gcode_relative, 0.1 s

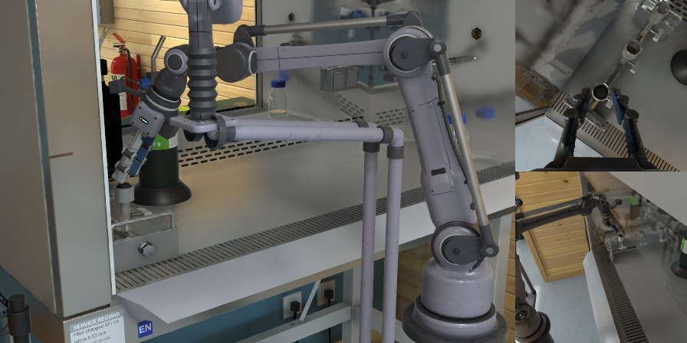R 508 318 170, 43 26 -86, 54 -84 2, 39. Camera -701 937 548, 76 -58 -28, -61 -79 -1

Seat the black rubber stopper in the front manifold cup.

G91 G1 X-13.5 Y-8.8 Z4.6 A0.0 B0.0 C0.0 S51.2
